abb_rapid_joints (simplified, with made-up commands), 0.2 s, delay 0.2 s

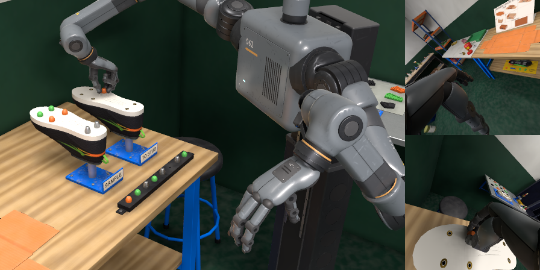R joints 84 93 -117 76 -76 94 -19, 381 -555 195, 1 -1 -100, -98 -18 -1, 9, tips 17 33 123, 24 58 124, 6 59 124, -13 42 57. L joints -6 51 42 131 65 -102 10, 414 472 382, 0 0 -100, -100 0 0, 96, tips 17 13 122, 29 -106 123, 6 -107 125, -18 -107 121. Torso joints 745. Base. Camera 879 1078 978, -42 -77 -49, -89 45 5
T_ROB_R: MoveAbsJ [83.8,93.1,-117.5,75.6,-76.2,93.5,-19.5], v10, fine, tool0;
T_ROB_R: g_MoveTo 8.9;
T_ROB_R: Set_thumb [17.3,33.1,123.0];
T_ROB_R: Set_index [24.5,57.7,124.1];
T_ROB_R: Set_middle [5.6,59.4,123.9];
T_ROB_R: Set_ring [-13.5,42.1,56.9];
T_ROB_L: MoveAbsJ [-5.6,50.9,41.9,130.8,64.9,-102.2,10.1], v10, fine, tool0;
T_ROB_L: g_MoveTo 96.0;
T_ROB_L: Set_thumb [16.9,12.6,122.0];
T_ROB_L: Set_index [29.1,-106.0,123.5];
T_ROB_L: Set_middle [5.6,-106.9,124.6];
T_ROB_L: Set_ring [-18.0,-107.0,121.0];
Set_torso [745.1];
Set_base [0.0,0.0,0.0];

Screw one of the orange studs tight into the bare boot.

T_ROB_R: MoveAbsJ [74.2,92.7,-117.6,62.1,-42.8,93.8,12.5], v300, fine, tool0;
T_ROB_R: g_MoveTo 0.0;
T_ROB_R: Set_thumb [18.7,44.7,119.5];
T_ROB_R: Set_index [24.5,52.2,122.2];
T_ROB_R: Set_middle [5.6,54.7,121.6];
T_ROB_R: Set_ring [-13.3,42.1,56.9];
T_ROB_L: MoveAbsJ [-5.7,50.8,42.0,130.8,64.9,-102.2,10.0], v10, fine, tool0;
